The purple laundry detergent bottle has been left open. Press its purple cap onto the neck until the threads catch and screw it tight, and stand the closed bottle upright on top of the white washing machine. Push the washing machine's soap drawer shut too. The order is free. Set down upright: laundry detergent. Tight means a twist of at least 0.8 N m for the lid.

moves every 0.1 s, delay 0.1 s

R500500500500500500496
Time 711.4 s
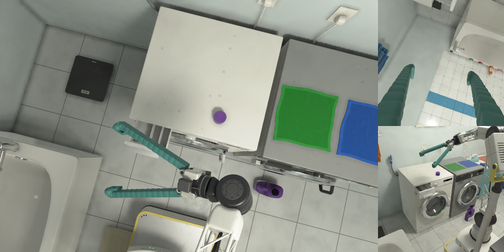C585 R441743242412541523485521403190e484668104

R500503499500501499500
R500506497500502498485
R500513493499503495500
R500521490499505491472
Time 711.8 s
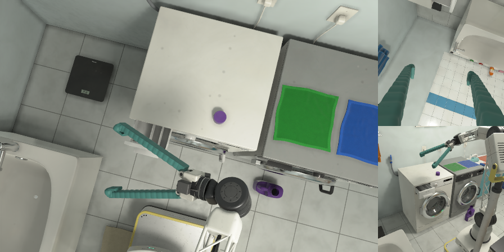C585 R441745241413542524483521404185e483668103

R498528486499507489500
R497534482499509487473
R497538482498509486500
R497537481498508485477
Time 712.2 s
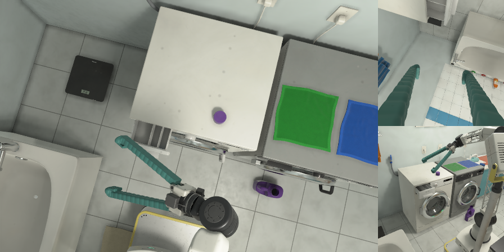C585 R440758235423554532477523406150e476666089

R496538482498508485500
R496538481498508486478
R497538482498507487500
R498538483499506488475
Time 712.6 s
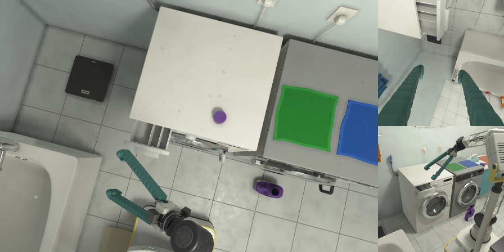C585 R439774228438568539471526408123e470666070

R498538484499506488500
R499538484499507488478
R500538486499506489500
R502538487500506490476
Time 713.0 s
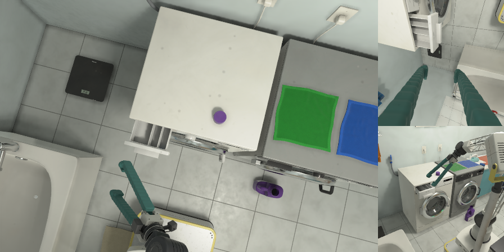C585 R438790221454577543467530411093e469668056

R504539489500506490500
R504537490500505490478
R505537493500505491500
R506537495500504492476
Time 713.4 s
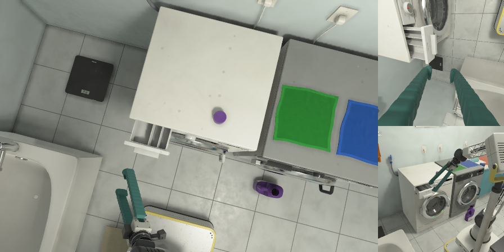C585 R439806217468582547464536414064e472669049

R507537496501504492500
R507538498501504492479
R506538500501503493500
R506539502501502494480
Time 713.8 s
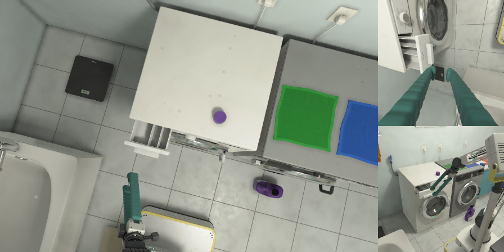C585 R442822215481584550464542417035e476668051

R505537502501502495500
R504534501501502496493
R503526501500501497500
R502518501500500498500
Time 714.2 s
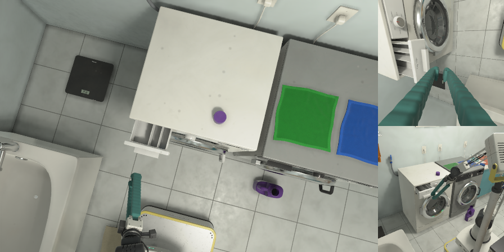C585 R444837216488584552464545418015e476667062

R501509501
R501504500
hold
hold
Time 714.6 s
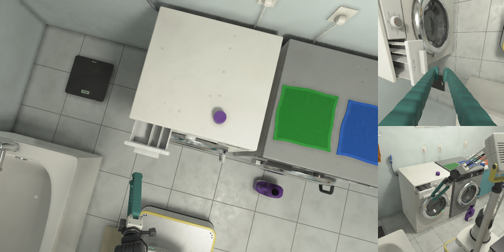C585 R444841217489584552465546418015e475667067

hold
R501501503
R503502508500501499500
R505503515501502500500
R507503521503502500500
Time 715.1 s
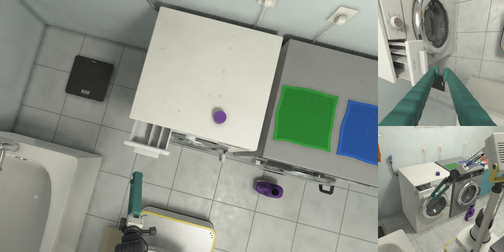C585 R445841218489585552465546418015e475667069

R509504527504503500500
R509505530505503500500
R508504525505502501500
R507502517504502501500
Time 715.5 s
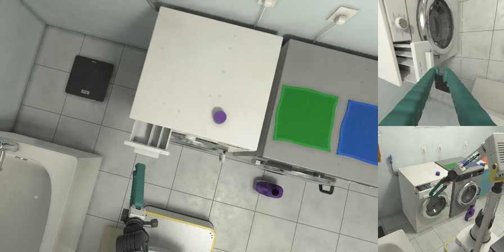C585 R448843229491582556462549422015e473666079

R507500512503501500500
R506501511502501500500
R506501512503501500500
R507501516504501500500
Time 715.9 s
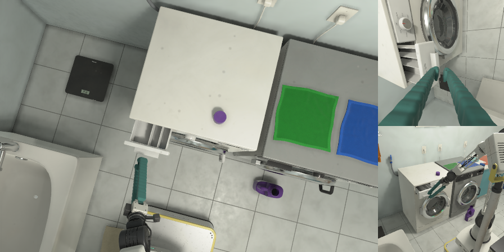C585 R449844235491580559460552424015e472666084

R509501521505502500500
R509501524505502500500
R509501525505502500500
R508500525505502500500
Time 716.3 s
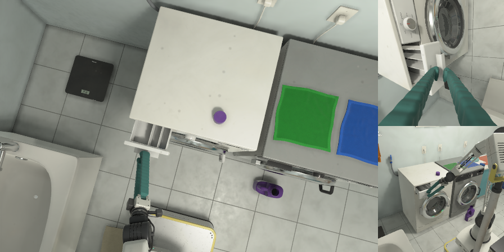C585 R452844243492576564458556428015e471667092

R508501526505502500500
R508500527505502500500
R509500528505502500500
R509500528505502501500
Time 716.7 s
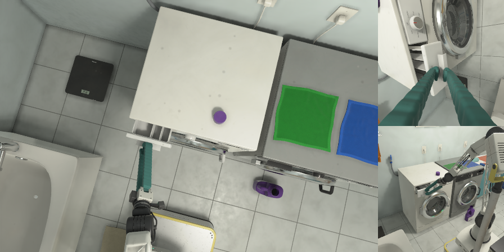C585 R455845254493572569457560433015e470668102

R508499528505502501500
R507499525505502500500
R506499522504502500500
R505500516503501500500
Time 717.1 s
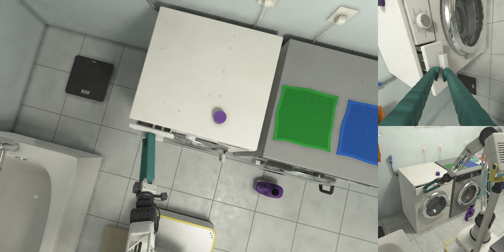C585 R458844265494567574454564438015e470669112

R503500511
R502500506
R501501502501501500500
hold
